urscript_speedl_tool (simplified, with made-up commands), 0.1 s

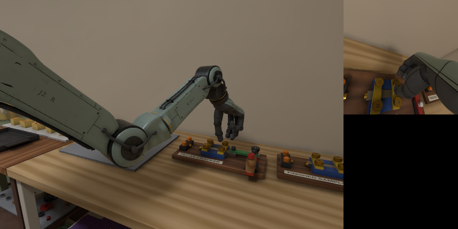R 210 273 753, 0 100 0, 83 0 56, 33, tips 19 30 148, 31 82 150, 8 82 150, -13 49 79. Base. Camera 362, 0 24 97, 100 0 0

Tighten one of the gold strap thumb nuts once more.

speedl(in_tool([0.000, 0.001, 0.017, 0.00, 0.00, 0.00]), a=5)
rq_move(184)
set_thumb([0.000, 0.000, 0.000])
set_index([0.000, 0.000, 0.000])
set_middle([0.000, 0.000, 0.000])
set_ring([0.000, 0.000, 0.000])
set_base([0.000, 0.000, 0.00])
